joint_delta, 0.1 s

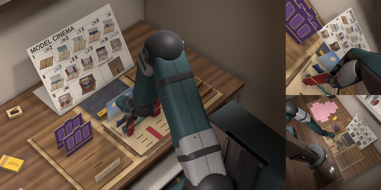R joints 108 46 118 -28 -23, -107 -511 148, -27 -8 -96, 0 -100 8, 0, tips 16 38 125, 17 51 125, 6 45 62. Torso joints 782. Base. Camera 535 334 1380, -44 -53 -73, -77 64 0

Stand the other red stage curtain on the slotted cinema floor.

R500504498500493500t502509498i500498499m500500500 B500500500
